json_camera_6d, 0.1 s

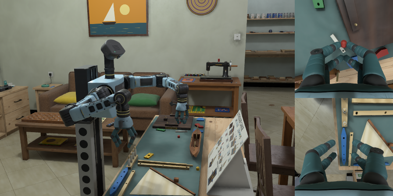R -107 211 1423, 2 97 23, 98 3 -21, 39, tips 19 -27 131, 19 28 131, -19 27 131, -19 -28 131. L 227 156 2005, 2 97 24, 57 -21 80, 10, tips 19 13 130, 19 -14 130, -19 -6 127, -19 6 127. Base. Camera 687, -2 -97 -23
{"right": {"position": [-0.107, 0.211, 1.423], "rotation": [0.211, -0.227, 0.951, 0.977, 0.028, -0.210], "gripper": 0.039, "thumb": [0.019, -0.027, 0.131], "index": [0.019, 0.028, 0.131], "middle": [-0.019, 0.027, 0.131], "ring": [-0.019, -0.028, 0.131]}, "left": {"position": [0.227, 0.156, 2.005], "rotation": [-0.824, -0.115, 0.555, 0.566, -0.206, 0.798], "gripper": 0.010, "thumb": [0.019, 0.013, 0.130], "index": [0.019, -0.014, 0.130], "middle": [-0.019, -0.006, 0.127], "ring": [-0.019, 0.006, 0.127]}, "base": [0.000, 0.000, 0.000]}

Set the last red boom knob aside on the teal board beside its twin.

{"right": {"position": [-0.107, 0.211, 1.423], "rotation": [0.211, -0.228, 0.951, 0.977, 0.027, -0.210], "gripper": 0.039, "thumb": [0.019, -0.028, 0.131], "index": [0.019, 0.028, 0.131], "middle": [-0.019, 0.027, 0.131], "ring": [-0.019, -0.028, 0.131]}, "left": {"position": [0.173, 0.171, 1.939], "rotation": [-0.823, -0.117, 0.555, 0.567, -0.197, 0.800], "gripper": 0.000, "thumb": [0.019, 0.003, 0.126], "index": [0.019, 0.001, 0.124], "middle": [-0.019, 0.000, 0.124], "ring": [-0.019, 0.000, 0.125]}, "base": [0.000, 0.000, 0.000]}
